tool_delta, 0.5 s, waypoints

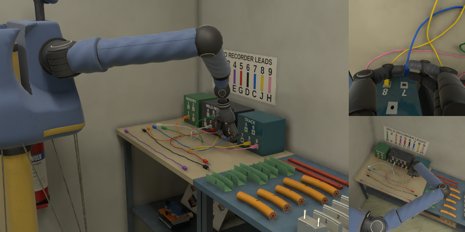R 257 679 2044, 15 98 15, -54 -4 84, 6, tips 0 -16 158, 15 11 159, -15 13 160. Base. Camera 739, 0 26 97, 100 2 0

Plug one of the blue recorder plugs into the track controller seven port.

R465499524499499499494t500516490i500489494m500485492 B500500500
